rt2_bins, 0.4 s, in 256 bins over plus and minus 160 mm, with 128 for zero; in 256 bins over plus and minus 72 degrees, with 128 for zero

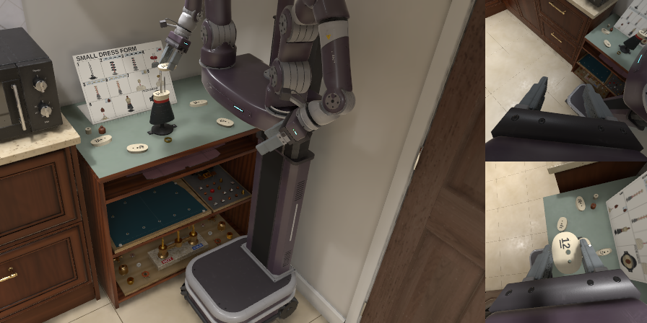R 134 -425 1126, 54 3 -84, 1 -100 -3, 52. L 251 332 1233, 42 -58 -70, -82 -58 -1, 69. Base. Camera 941 1085 1884, -52 -63 -58, -80 59 7

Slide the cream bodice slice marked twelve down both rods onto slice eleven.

0 107 119 130 127 129 127 139 128 127 128 128 128 128 67 128 128 128
